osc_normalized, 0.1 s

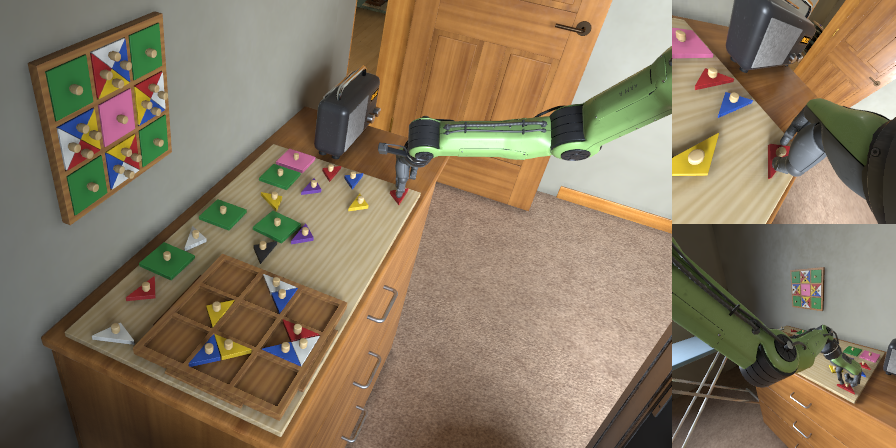R 391 -563 38, 0 0 -100, -14 -99 0, 12, tips 15 28 124, 15 66 126, 6 44 74, -10 40 66. Base. Camera 729 561 802, -14 -78 -61, -99 9 11

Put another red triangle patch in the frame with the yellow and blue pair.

[-0.005, -0.004, 0.000, 0.000, 0.000, 0.000, 0.91, 0.000, 0.000, 0.000, 0.000, 0.000, 0.000, 0.000, 0.000, 0.000, 0.000, 0.000, 0.000, 0.000, 0.000, 0.000]
